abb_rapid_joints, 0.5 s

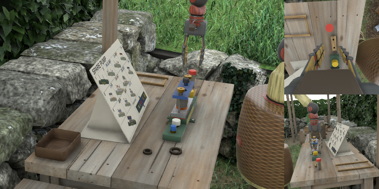R joints 49 1 31 105 1 44 60, 343 -353 163, 0 1 -100, -94 33 0, 56. Torso joints 229. Base. Camera 751 1636 804, -9 -92 -38, -100 8 5
MoveAbsJ [48.9,0.8,30.7,105.0,0.6,43.7,60.2], vmax, fine, tool0;
g_MoveTo 56.1;
Set_torso [228.9];
Set_base [0.0,0.0,0.0];

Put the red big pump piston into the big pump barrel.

MoveAbsJ [55.3,8.2,31.7,98.9,-0.2,40.9,54.4], vmax, fine, tool0;
Set_base [-0.1,0.1,0.0];
